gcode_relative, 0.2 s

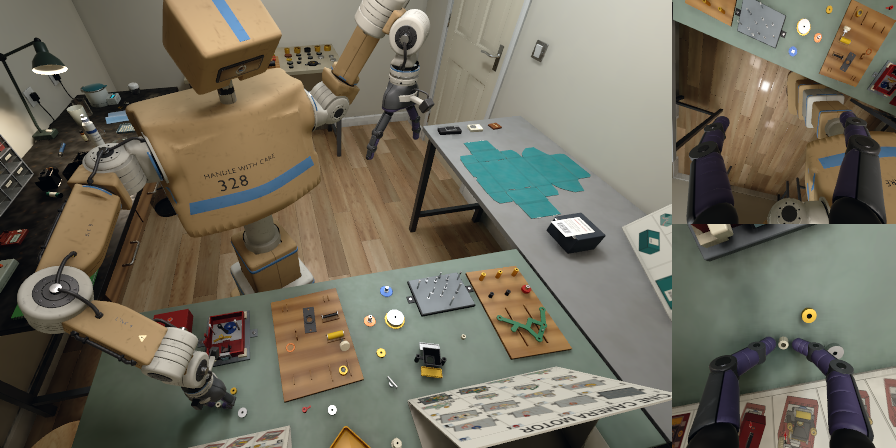R 401 -326 17, 0 0 -100, 67 75 0, 18, tips 0 -18 146, 0 17 147. L 298 282 478, 0 0 -100, 0 -100 0, 126, tips 0 75 146, 0 -74 147. Base. Camera 767 -220 888, -58 40 -71, 58 81 -1

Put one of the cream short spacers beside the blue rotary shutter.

T1 G91 G1 X0.0 Y0.0 Z0.0 A0.0 B0.0 C0.0 S11.7
T1 M100 (thumb) 0.0 5.0 -0.3
T1 M100 (index) 0.0 -5.6 0.8
